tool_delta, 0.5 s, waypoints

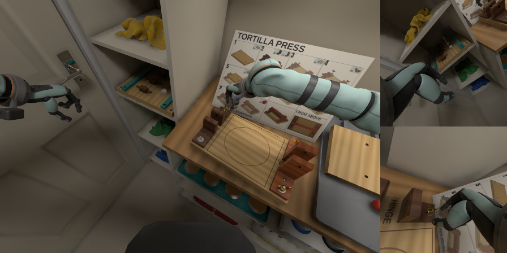R 152 407 413, 1 100 0, -30 0 95, 14, tips 14 21 104, 12 58 105, 6 37 62. L -331 319 288, 0 100 0, -37 0 -93, 12, tips 12 -22 104, 13 -57 106, 6 -36 62. Base. Camera 496, 0 80 60, 100 0 0

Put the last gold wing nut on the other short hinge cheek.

R385351429500501497499t500500500i500499500m500500500 L502501499500500500499t500500500i500499500m500500500 B500500500
